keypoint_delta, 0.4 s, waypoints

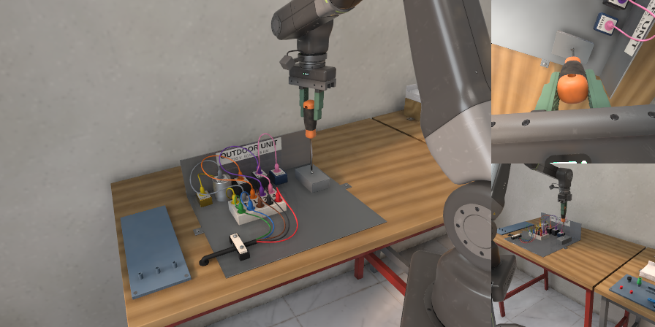R 137 342 914, -4 100 -2, -70 -1 71, 31. Base. Camera 1333, -4 46 89, 100 10 0

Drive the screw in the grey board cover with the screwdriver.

R500508500496499507506500491 B500500500
